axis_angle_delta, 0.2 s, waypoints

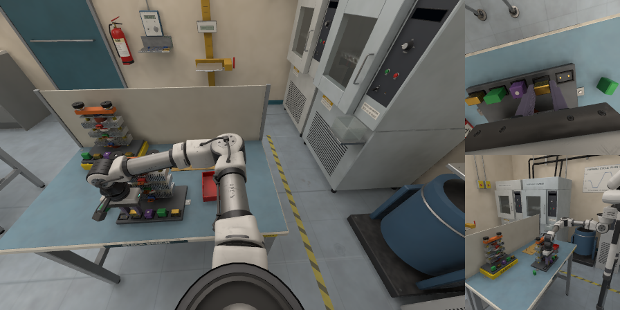R 533 406 50, 0 2 -100, -15 99 2, 29. Base. Camera 252 8 645, 72 7 -69, 9 -100 0

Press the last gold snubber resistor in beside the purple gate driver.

position: -0.2 -0.1 -0.4; rotation: -0.07 0.70 0.71 0.7; gripper: 1.7
base: 0.0 0.0 0.0
